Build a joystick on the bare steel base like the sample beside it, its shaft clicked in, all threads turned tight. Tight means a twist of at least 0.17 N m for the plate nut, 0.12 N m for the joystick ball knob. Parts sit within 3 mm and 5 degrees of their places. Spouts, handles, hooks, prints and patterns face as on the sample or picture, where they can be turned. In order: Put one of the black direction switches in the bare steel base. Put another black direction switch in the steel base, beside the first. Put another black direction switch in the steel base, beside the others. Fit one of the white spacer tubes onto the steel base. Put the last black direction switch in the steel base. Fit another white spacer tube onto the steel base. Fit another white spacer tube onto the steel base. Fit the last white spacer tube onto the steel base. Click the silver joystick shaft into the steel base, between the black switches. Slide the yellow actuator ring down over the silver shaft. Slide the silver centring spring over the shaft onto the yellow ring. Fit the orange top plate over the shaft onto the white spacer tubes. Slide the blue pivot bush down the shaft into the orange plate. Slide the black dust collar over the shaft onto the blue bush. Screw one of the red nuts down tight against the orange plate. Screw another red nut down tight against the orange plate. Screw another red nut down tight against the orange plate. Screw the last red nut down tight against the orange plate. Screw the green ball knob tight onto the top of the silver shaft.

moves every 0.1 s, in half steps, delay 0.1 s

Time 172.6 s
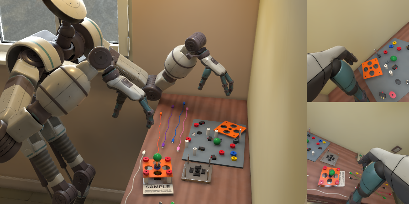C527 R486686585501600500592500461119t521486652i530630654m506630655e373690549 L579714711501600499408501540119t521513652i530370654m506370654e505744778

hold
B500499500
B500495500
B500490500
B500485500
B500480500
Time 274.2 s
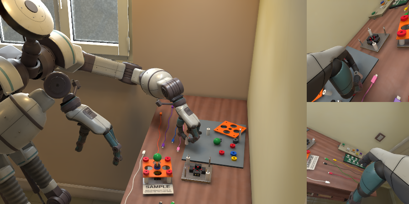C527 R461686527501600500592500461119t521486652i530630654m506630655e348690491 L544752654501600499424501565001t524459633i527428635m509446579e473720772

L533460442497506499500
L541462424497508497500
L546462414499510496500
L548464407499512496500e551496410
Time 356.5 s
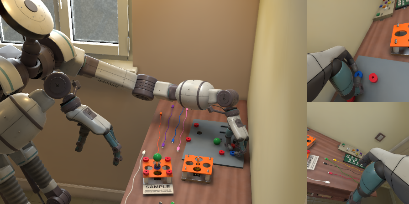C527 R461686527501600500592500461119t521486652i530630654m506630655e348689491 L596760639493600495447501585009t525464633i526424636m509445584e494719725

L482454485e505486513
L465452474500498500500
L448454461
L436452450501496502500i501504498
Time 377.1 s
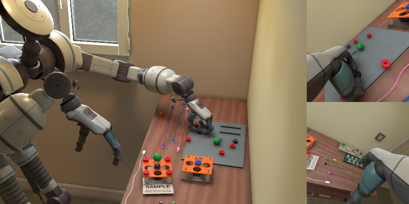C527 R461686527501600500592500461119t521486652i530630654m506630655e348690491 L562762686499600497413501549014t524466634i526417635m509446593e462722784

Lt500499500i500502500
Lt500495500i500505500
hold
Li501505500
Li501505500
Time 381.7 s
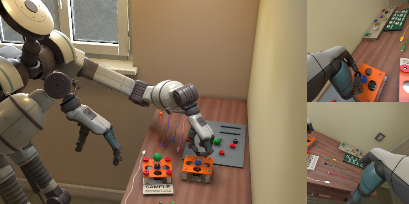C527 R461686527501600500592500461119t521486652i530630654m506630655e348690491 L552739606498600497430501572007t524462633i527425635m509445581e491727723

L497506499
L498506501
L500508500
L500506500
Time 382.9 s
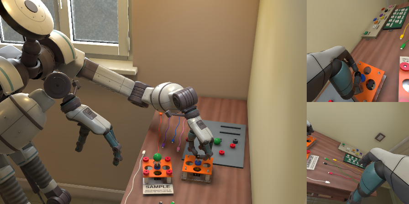C527 R461686527501600500592500461119t521486652i530630654m506630655e348690491 L552743606498600497430501571007t524462633i527425635m509445581e490729723

L500508500
L500506500
L500510500
L500510500
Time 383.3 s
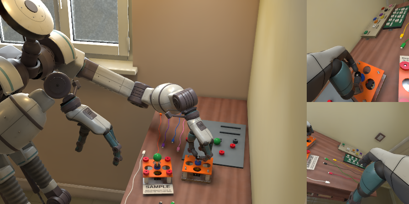C527 R461686527501600500592500461119t521486652i530630654m506630655e348690491 L552744606498600497430501571007t524462633i527425635m509445581e489729723

L500512500
L500512500
L500512500
L500512500
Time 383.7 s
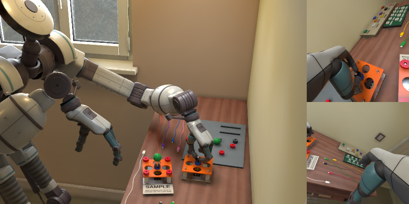C527 R461686527501600500592500461119t521486652i530630654m506630655e348690491 L552747606498600497430501571007t524462633i527425635m509445581e489730724

L500510500
L500510500
L500506500
L500506500
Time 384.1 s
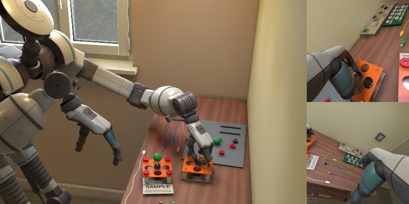C527 R461686527501600500592500461119t521486652i530630654m506630655e348690491 L552749606498600497430501571007t524462633i527425635m509445581e488731724

L500506500
L500508500
L500508500
L500510500
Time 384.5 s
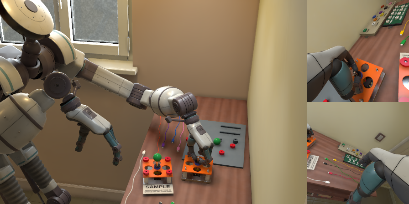C527 R461686527501600500592500461119t521486652i530630654m506630655e348690491 L552749606498600497430501571007t524463633i527425635m509445581e488731724

L500510500
hold
hold
L500504500t500498500i500502500
L500500500t500500501i500500501
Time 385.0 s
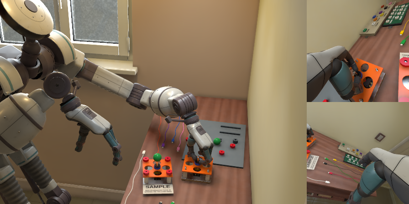C527 R461686527501600500592500461119t521486652i530630654m506630655e348690491 L552749606498600497430501571007t524463632i527425634m509445581e488731724

L500496500t500501500i500499500
L500492500
L500482500t500502499i500498499
L500470500t500503500i499494500m500501505
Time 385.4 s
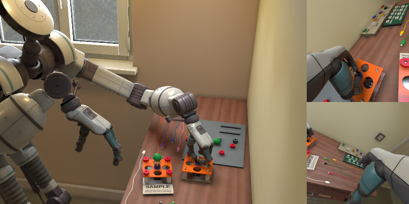C527 R461686527501600500592500461119t521486652i530630654m506630655e348690491 L552748606498600497430501571008t524463633i527425635m509445581e488731724

L500462500t500502501m500500507
L500458500m500500508
L500458500m500500507
L499458498
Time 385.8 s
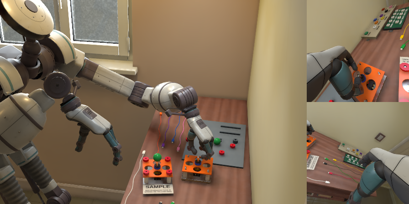C527 R461686527501600500592500461119t521486652i530630654m506630655e348690491 L552741606498600497430501571013t524465633i526419635m509446589e490729723

L499462498m500500503
L500466500
L500476500e510482499
L500484500
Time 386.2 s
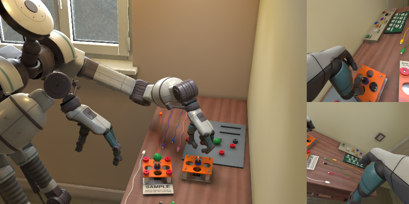C527 R461686527501600500592500461119t521486652i530630654m506630655e348690491 L552734606498600497430501571013t524466633i526419635m509446592e492725722

hold
L500498500
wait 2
Lt501500501i500498503m500500501
Lt501507509i499488513m499499514
Lt501523519i502471520m498488539
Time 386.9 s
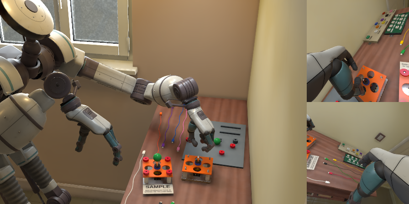C527 R461686527501600500592500461119t521486652i530630654m506630655e348690491 L552732606498600497430501572013t524466634i526418635m509446593e493724722

Lt500540518i503459515m499453556
Lt499535510i506465505m501428546
Lt497527500i507481499m502445524
Li505493499m502468504
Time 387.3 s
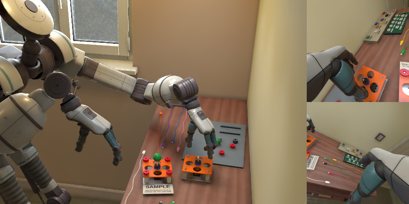C527 R461686527501600500592500461119t521486652i530630654m506630655e348690491 L552732606498600497430501572089t524501654i528377655m507407650e493724722

Lm501486500
Li501500500
hold
hold
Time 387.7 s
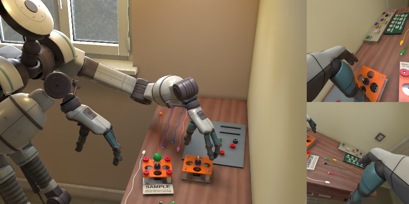C527 R461686527501600500592500461119t521486652i530630654m506630655e348690491 L552732606498600497430501572119t522513652i533372654m509371655e493724722

L500500506t500492502i500501501m500501500
L501502515t500489502i500505501m500505500
L502502525t500486501i500508500m500509499
L504504535t500487500i500510500m500511500
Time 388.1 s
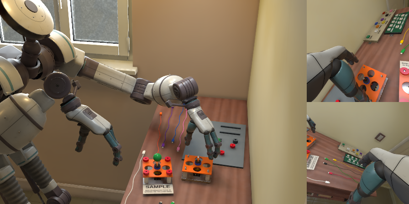C527 R461686527501600500592500461119t521486652i530630654m506630655e348690491 L552732607498600497430501572111t522506653i533376655m509373655e492724723

L503504545t499489500i500510499m500511500
L504506554t499490500i500510500m500511501
L504504566501498502500t500490500i500510500m500511500
L505506575501496502500t500489500i500510500m500511500
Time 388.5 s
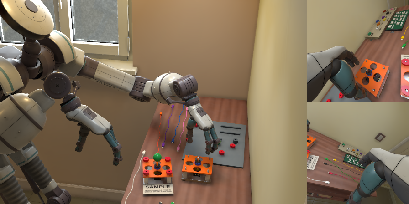C527 R461686527501600500592500461119t521486652i530630654m506630655e348690491 L552733617498600497430501571083t521491653i533389655m509387655e491724730

L506506585500494500500t500489500i500511500m500511500
L506508589500492500500t500490500i500511500m500511500
L507506593500488500500t500492500i500511500m500511500
L505508594503486501500t500492500i500511500m500512500
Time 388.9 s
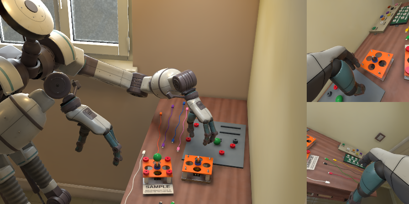C527 R461686527501600500592500461119t521486652i530630654m506630655e348690491 L554734634499600497427501568057t521479653i533402655m509400655e486725744

L505510594503482501500t500492500i500511500m500512500
L507508593503480501500t500498500i500505500m500505500
L507510593502478499500t500498500i500504500m500505500e468484573
L507508593502478499500t500501500i500501500m500501500
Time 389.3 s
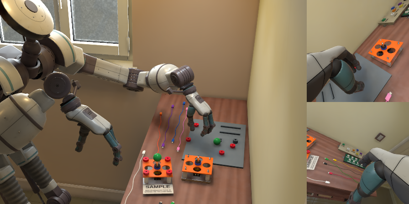C527 R461686527501600500592500461119t521486652i530630654m506630655e348690491 L555736652499600498419500558039t521472653i533413655m509412655e480723758

L505510594502476499500t500497499i500503499m500503499
L505508594503474501500t500499500i500501500m500502500
L505510594502474499500m500501500
L506510591502474499500t500497500i500501500m500502500
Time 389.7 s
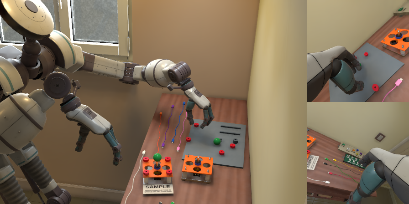C527 R461686527501600500592499461119t521486652i530630654m506630655e348690491 L556738671499600498410500543036t521471653i533415654m509415654e473720773

L506512591502474499500t500499500i501500500m501500500
L506510589502474499500t500498500m501500500
L505514581502476499500m500499500
L504516573502478499500
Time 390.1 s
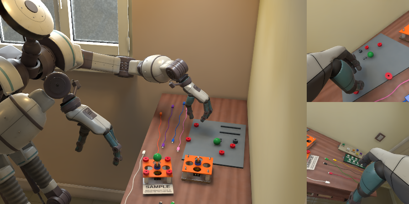C527 R461686527501600500592500461119t521486652i530630654m506630655e348690491 L558740689500600499404500527034t521469653i534415655m510415655e465715784

L504520560502482499500
L504522547502486499500
L502526531500490500500
L500528517
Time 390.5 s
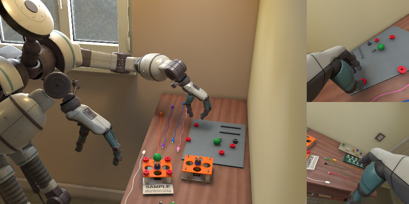C527 R461686527501600500592500461119t521486652i530630654m506630655e348690491 L558744701501600500401501515034t521469653i534415655m509414655e460712791

L500524506
L501518502
hold
hold
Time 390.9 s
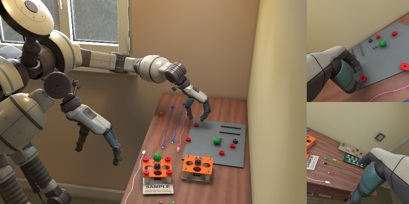C527 R461686527501600500592500461119t521486652i530630654m506630655e348690491 L559748702500600499401501514034t521469653i534415655m509414655e458712793

hold
L499508498
L499518498
L500528500
L500530500
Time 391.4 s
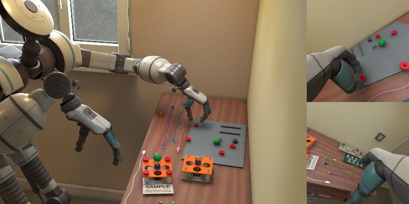C527 R461686527501600500592500461119t521486652i530630654m506630655e348690491 L558750702500600499401500514034t521469653i534415655m509414655e457713793

L500528500e497504499
L500524500e498502501
L501518502e498502501
L500516500e499504498
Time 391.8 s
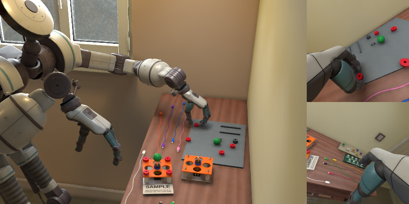C527 R461686527501600500592500461119t521486652i530630654m506630655e348690491 L559755702500600499401501514034t521469653i534415655m509414655e457714793

hold
hold
hold
Lt500497500i500503500m500504500
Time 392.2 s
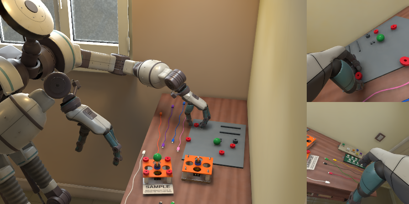C527 R461686527501600500592500461119t521486652i530630654m506630655e348690491 L559757702500600499401500514034t521469653i534415655m509414655e456715793

Lt500495500i500505500m500505500
Lm500505500
Lt500496500i500505500m500505500
Lt500496500i500505500m500505500
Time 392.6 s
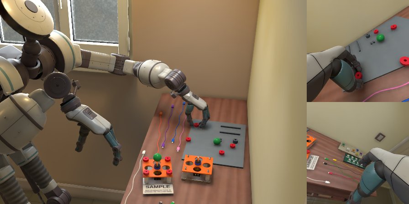C527 R461686527501600500592500461119t521486652i530630654m506630655e348690491 L559757702500600499401500514025t522465653i534419655m509419655e456715793

Lt500496500i500505500m500505500
Lt500496500i499505500m500505500
Lt500501500i499500500m500505500
Lm500505500
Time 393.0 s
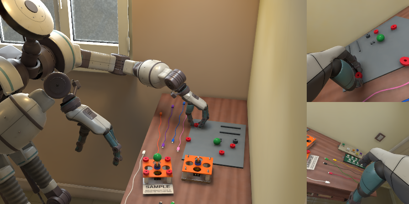C527 R461686527501600500592500461119t521486652i530630654m506630655e348690491 L559757702500600499401501514017t521462654i534424655m509425655e456715793

Lt500495499i500503499m500501499
Lt501489497i500506498m500501498
Lt500490498i500505499m500500499
Lt501491498i499505499m500502499
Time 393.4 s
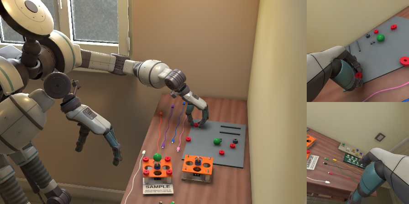C527 R461686527501600500592500461119t521486652i530630654m506630655e348690491 L559757702500600499401500514016t521461653i534424655m509426654e456715793

hold
hold
L500492500t501491498i499506498m500503499
L500482500500498500500
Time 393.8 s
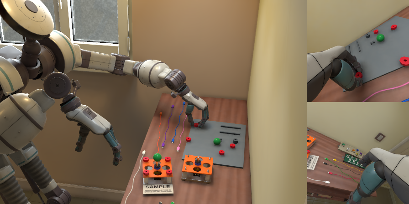C527 R461686527501600500592500461119t521486652i530630654m506630655e348690491 L559757702500600499401500514015t521461653i534424655m509426654e456715793

L498468494502496499500t502491498
L496462482500492500500i499506498
L493462462500482500500t502490497
L488468443501472502500
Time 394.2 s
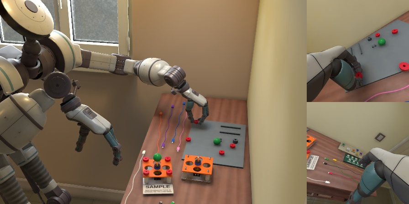C527 R461686527501600500592500461119t521486652i530630654m506630655e348690491 L558751700501600499400501510015t521461653i534424655m509426654e458714792

L484472419503462501500t502489497i499507498m499503498
L483472402502456499500t502489497i498508498m499504498
L481476390502450499500
L479476391502448499500e570546361
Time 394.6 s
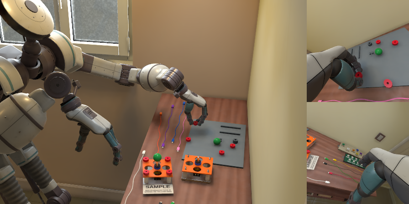C527 R461686527500600500592500461119t521486652i530630654m506630655e348690491 L555745684501600499402500483014t522460653i534424655m509427654e467724776

L482482411503458501500e556528381
L488486434503470501500e539516412
L489492451501478502500e533496442
L490492455500480500500e544458470
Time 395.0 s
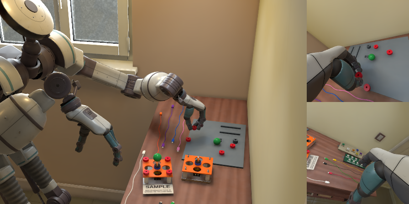C527 R461686527500600500592500461119t521486652i530630654m506630655e348689491 L552742668500600499410500457014t522460653i533424655m509427654e478731753

L493490456500480500500e557410495
L494490458502478499500e564382501
L492490458500478500500e559378492
L492492458498478501500e552388480
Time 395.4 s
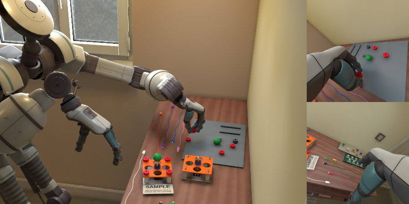C527 R461686527501600500592500461119t521486652i530630654m506630655e348690491 L550741659501600500417501444014t522460653i533424655m509427654e488717749

L492492458499478503500e546400469
L491492456499478503500e541410460
L490490446499476503500e542406443
L488488434500470500500e541400424
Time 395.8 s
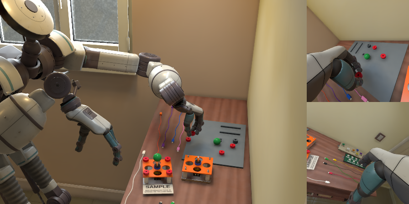C527 R461686527500600500592500461119t521486652i530630654m506630655e348690491 L548740650500600499427500432014t522460653i533424655m509427654e498696743

L485488427500466500500t501489497m500502499e539400406
L484486417500460500500e532406391
L483488409501456502500e525414377
L483490410500456500500e516430376
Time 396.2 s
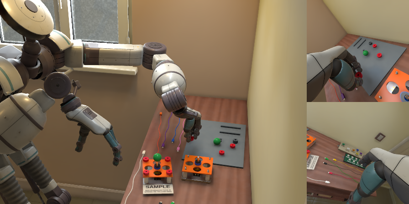C527 R461686527500600500592500461119t521486652i530630654m506630655e348690491 L544738635500600500446500416015t521460653i533424655m509426654e505677726

L485498421500462500500e507450392
L488508441500472500500e501464417
L492516460498482501500e499474443
L495524480498490501500e499480466
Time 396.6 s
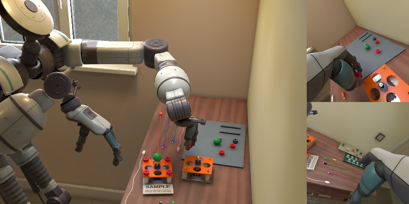C527 R461686527500600500592500461119t521486652i530630654m506630655e348689491 L541739620500600500468500405015t521460653i533424655m509426654e507665704

L499524492e500486481
L501514497e499490492
L501508502500500500500e499496498
hold
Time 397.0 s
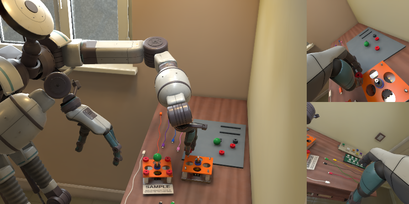C527 R461686527501600500592500461119t521486652i530630654m506630655e348690491 L541743618499600499471499404015t521460653i533424655m509426654e507662699

hold
L500500500
Lt502489497i499509497
L499500498e500492494
L497504499e499486492
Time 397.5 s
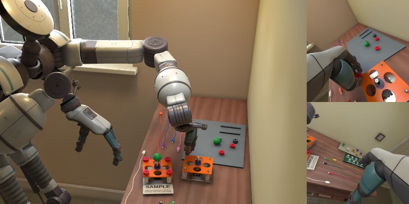C527 R461686527501600500592500461119t521486652i530630654m506630655e348690491 L541743618499600499471499404015t521460653i534424655m509426654e507662699

L497506499e499480490
L497508499e499486492
L500506500e499486492
L500506500e499484490
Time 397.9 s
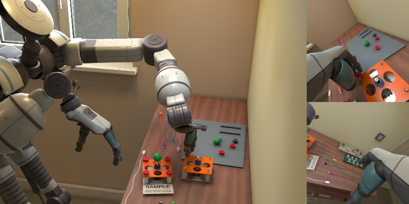C527 R461686527501600500592500461119t521486652i530630654m506630655e348690491 L540744618499600500471499404014t521460653i534424655m509426654e507659697

L502504499e497480492
L500506500e497482492
L500508500
L500506500
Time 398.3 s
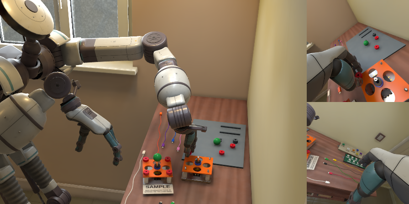C527 R461686527501600500592500461119t521486652i530630654m506630655e348690491 L540745618499600500471499404014t521460653i534424655m509426654e506655696

L500508500
L500510500
L500508500
L500506500
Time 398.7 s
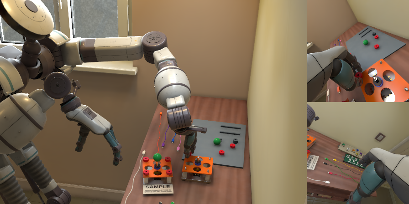C527 R461686527501600500592500461119t521486652i530630654m506630655e348690491 L540747618499600500471499404014t521460653i534424655m509426654e506656696

L500504500
L502506499
hold
hold
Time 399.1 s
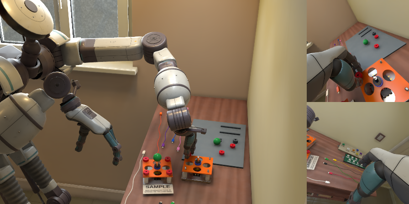C527 R461686527501600500592499461119t521486652i530630654m506630655e348690491 L540747618499600500471499404014t521460653i534424655m509426654e506656696

L500500500
hold
Lt504489497i498509497m500502500
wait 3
L501502497501506502500t503487497i498510497m500503499
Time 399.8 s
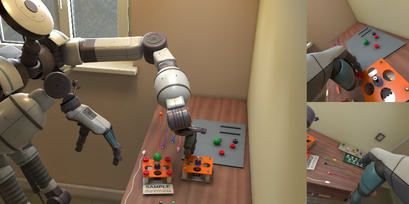C527 R461686527501600500592500461119t521486652i530630654m506630655e348690491 L540747618499600500471499404014t521460653i534424655m509426654e506656696

L501502497501518502500
L500504500500536500500
L500504500499558498500
L500502500500574500500t502489497
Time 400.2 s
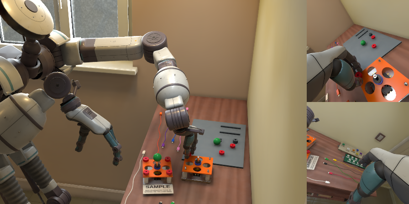C527 R461686527501600500592500461119t521486652i530630654m506630655e348690491 L540747618499600500459500409014t522459653i533424655m509427654e506655697

L500502500500582500500t502490497i499509497m500501500
L503504501498584501500t501491497
L503504501498582501500
L501502502498582501500
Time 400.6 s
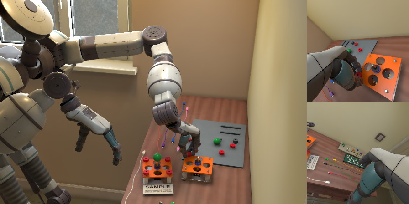C527 R461686527501600500592500461119t521486652i530630654m506630655e348690491 L540747618499600501418500443013t523460653i534425655m508427654e506652709

L500502500498582501500t501489497m501502499
L501504502498582501500t501487497i498509497m500503499
L501504502498582501500
L501504502498582501500
